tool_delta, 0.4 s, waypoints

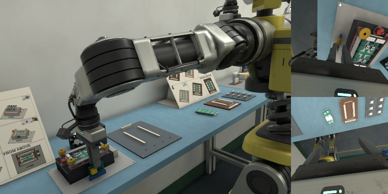R 393 66 1056, 0 100 0, 75 0 66, 110. L -184 369 584, 0 100 0, -65 0 76, 18. Base. Camera 428, -2 28 96, 100 7 0

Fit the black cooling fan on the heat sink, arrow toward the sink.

R500500500 L499502467500500499500 B500500500
